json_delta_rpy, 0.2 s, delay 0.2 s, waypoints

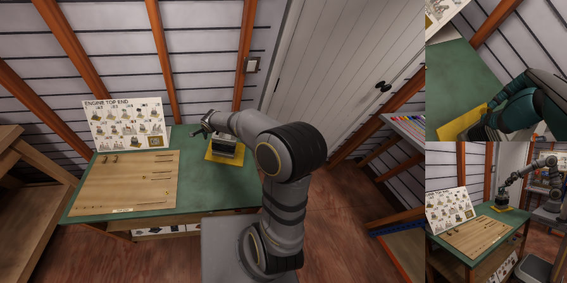R 519 159 204, 0 1 -100, 99 14 0, 2, tips 13 28 105, 13 49 105, 6 37 53. Base. Camera 17 154 746, 65 -4 -76, -6 -100 0

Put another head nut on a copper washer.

{"arm": {"position": {"x": 25.2, "y": -76.7, "z": 55.0}, "rotation": {"roll": 0.0, "pitch": 0.5, "yaw": 3.0}, "grip": 0.00, "thumb": {"thumb_x": 1.0, "thumb_y": 11.5, "thumb_z": -4.1}, "index": {"index_x": 1.1, "index_y": -9.9, "index_z": -3.5}, "middle": {"middle_x": -0.1, "middle_y": 0.0, "middle_z": -0.1}}, "base": {"forward": 0.0, "left": 0.1, "turn_left": 0.0}}
